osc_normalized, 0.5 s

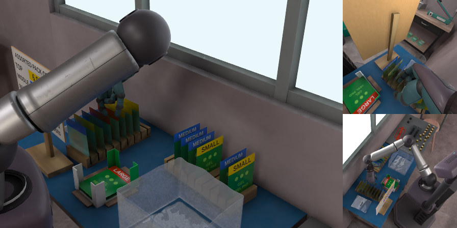R 405 269 156, -17 -31 -93, -54 82 -18, 14, tips 15 26 124, 15 67 125, 6 44 74, -10 40 66, -22 39 59. Base. Camera 51 -711 707, 43 77 -48, 87 -49 1

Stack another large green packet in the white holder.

[0.037, 0.094, 0.020, 0.160, 0.035, 0.559, 0.70, 0.000, 0.000, 0.000, 0.000, 0.000, 0.000, 0.000, 0.000, 0.000, 0.000, 0.000, 0.000, 0.000, 0.000, 0.000, 0.000, 0.000, 0.000]
